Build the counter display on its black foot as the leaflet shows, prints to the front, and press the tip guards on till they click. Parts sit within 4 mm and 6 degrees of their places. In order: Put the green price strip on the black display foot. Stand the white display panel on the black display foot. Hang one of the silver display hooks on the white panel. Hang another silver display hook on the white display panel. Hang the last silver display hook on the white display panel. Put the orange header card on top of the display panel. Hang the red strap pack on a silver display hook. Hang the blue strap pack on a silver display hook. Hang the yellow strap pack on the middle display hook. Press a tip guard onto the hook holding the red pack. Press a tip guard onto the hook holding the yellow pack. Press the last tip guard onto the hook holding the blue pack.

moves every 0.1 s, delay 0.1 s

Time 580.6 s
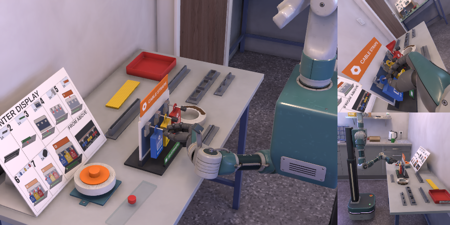C534 R499746585417522551553500585008t514535624i523558625m507558626r490543555l478542551e600756566

R496497500499500498500
R497498500500500498500
R499499500
R500500500500500500500
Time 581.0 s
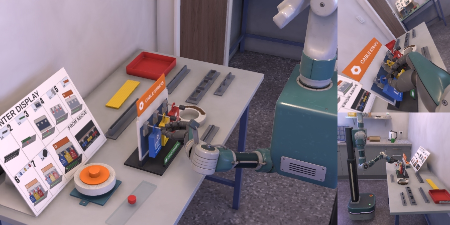C534 R498745586418525551553499585008t514535624i523558625m507558626r490543555l478542551e598756565

R502502499501500502500t502512496i499494498m499493497
R504503497501500503500t502511497i499495499m499494497
R505504496502500504500t502510497e506499504
R506504496502500504500
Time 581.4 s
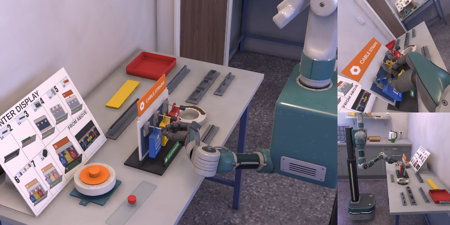C534 R499746585417522551553500585008t515535624i523558626m506558625r490543555l478542551e599756565

R506503497502500504500
R505503497501500503500t501510497
R503501497
hold
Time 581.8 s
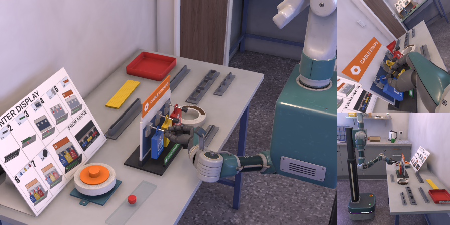C534 R501748585416517552553501585008t515535624i523558626m506557625r490543555l478542551e602756566

R502500498t501511497i499494498
Rt501513496i499493497
Rt501514495i499492497m500494497
hold
R502499498t501511496i499495498m500496498
Rt500503499i499498499m500499499
Rt500499500i500501500m500501500
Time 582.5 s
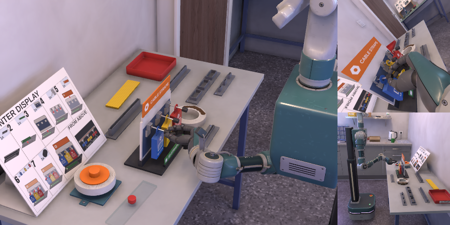C534 R501748584416517552553501585007t515536624i524558625m506557625r490543555l478542551e602756566

Rt500499500i500501500m500502500
Rt500498500i500502500m500502500
Rt500498500i500502500m500503500
Rt500496500i500504500m500504500
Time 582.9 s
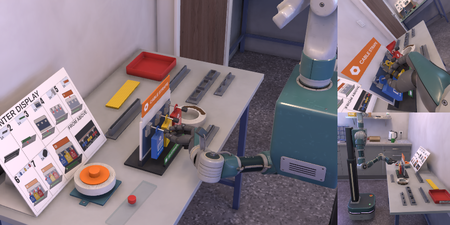C534 R501747584416517552553501585011t514534624i524560625m506559625r490543555l478542551e602756566

Rr500498504l501498503
Rm500503501l500499503
Rr500498507l501498506
Rt501500500l500499504
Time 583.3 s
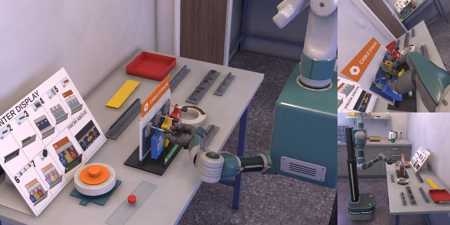C534 R501748584416517552553501585018t514530624i524563625m506563625r490541559l478541553e602756566

Rr500500504l500500503
Rr500500502l500500502
Rr500500502
Rr500500502
Rt500497500i500503500m501503500l501500501
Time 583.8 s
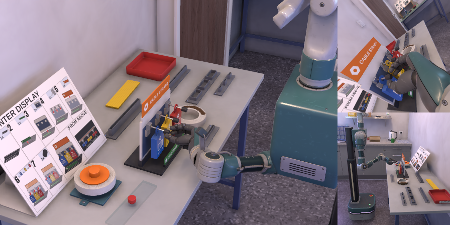C534 R501747584416517552553501585019t515530624i524563625m506564626r490541565l478540558e602756566

R503499498t500494500i500506500m501506500
R507499496
R514500495m500503500
R520501495500499499500l500499501e522499495
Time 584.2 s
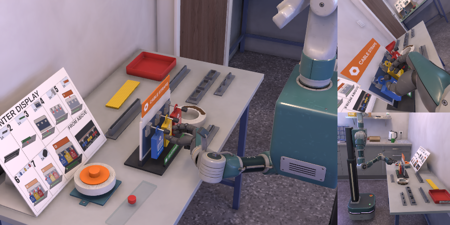C534 R503747584416517552553501585030t515524624i524569625m507569626r490541566l479540559e603756566

R523508502498499496500e530497493
R523515511497498494500e531494501
R517519521496497492500e525491514
R509517529495497491500e516490522
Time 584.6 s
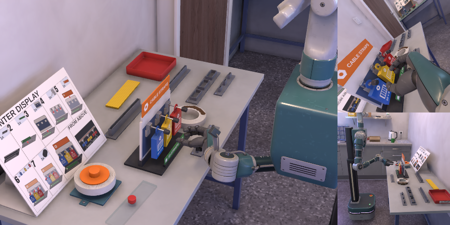C534 R512752586416524549551501586031t515524624i524569625m507570626r490541566l478539560e614754565

R497510531495497490500e503492522
R488502528495497491500e492496519
R484498522496498493500e486499514
R484497515498499495500e484500509
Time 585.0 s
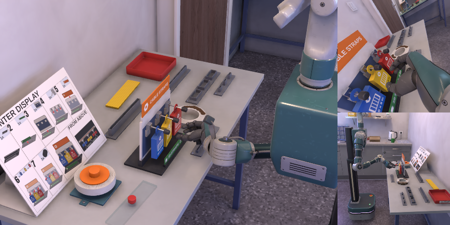C534 R510756599418538543547501588031t515524624i524569625m507570626r490541566l478539560e617751574

R488497508e488500505
R493498503
R497499500500500500500
hold
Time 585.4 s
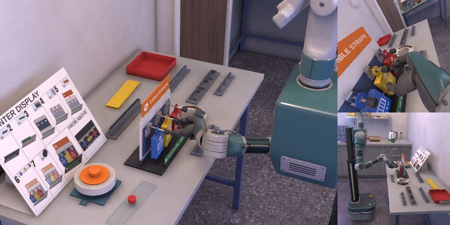C534 R506756603419542542546500589031t515524624i524569625m507570626r490541566l478539560e612751576

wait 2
R499499499
R497499500
R495499502
R494499502
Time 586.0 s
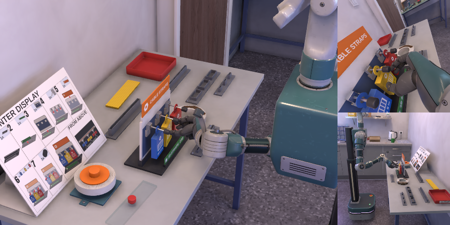C534 R505756603419542542546500589031t515524624i524569625m507570626r490541566l478539560e611752576

R495498501
R497499500
R500500499
R503500498
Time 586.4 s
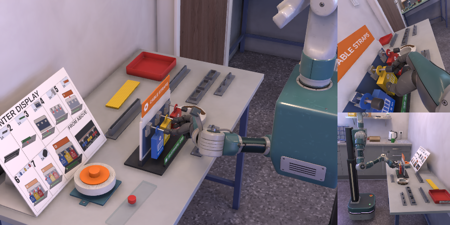C534 R503756604419542542546500589031t515524624i524569625m507570626r490541566l478539560e609752576

R506500497
R507500496
R507499496
R505499496
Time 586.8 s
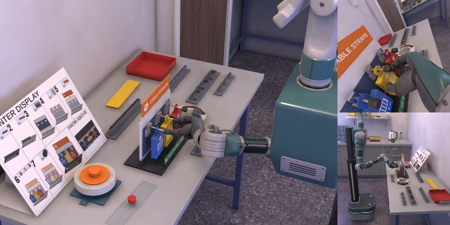C534 R505756603419542542546500589031t515524624i524569625m507570626r490541566l478539560e610752576

R503500498
hold
hold
hold
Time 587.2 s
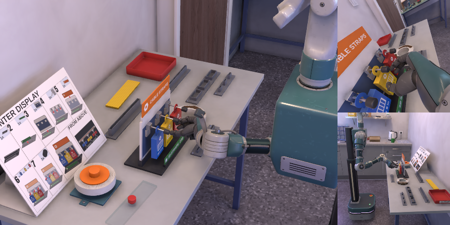C534 R506756602419542542546500589031t515524624i524569625m507570626r490541566l478539560e612752575

R505499497t500495500i500506500m500505500
R511498495t500489500i500511500m500511500e509497502
R521493493t500486500i500513500m500514500e517494504
R529487493500500500500e525492504
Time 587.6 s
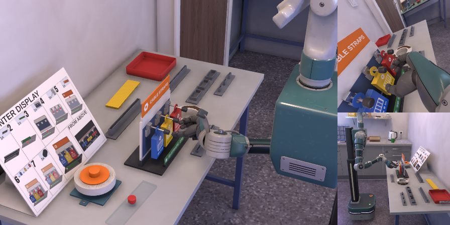C534 R509755601419542542546500589046t515517624i524578626m507578626r490541566l478539560e614751575

R535481495e531489506
R536477497m500501500e531486508
R529480498e525487507
R518487498e516491504
